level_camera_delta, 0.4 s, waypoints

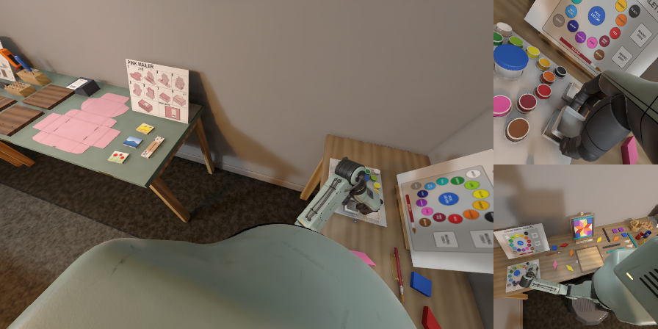R 458 715 282, 0 100 -1, 95 0 -32, 50, tips 20 21 149, 30 89 150, 8 89 150, -13 51 67. Base. Camera 765, 0 82 57, 100 0 0

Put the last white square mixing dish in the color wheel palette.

R502512505501499499485t501513498i499493499m500493498r500500500
